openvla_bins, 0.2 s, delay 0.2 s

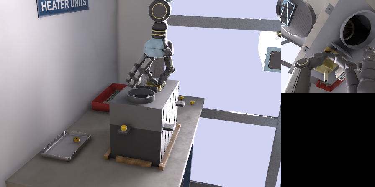R 68 -52 1195, -2 93 36, -96 8 -25, 0, tips 0 -14 174, 30 112 167, 0 7 174, -30 112 167. Base. Camera 651, 2 -94 -35

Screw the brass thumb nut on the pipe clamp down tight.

128 128 128 129 43 95 15 128 128 128 128 128 128 128 128 128 128 128 128 128 128 128
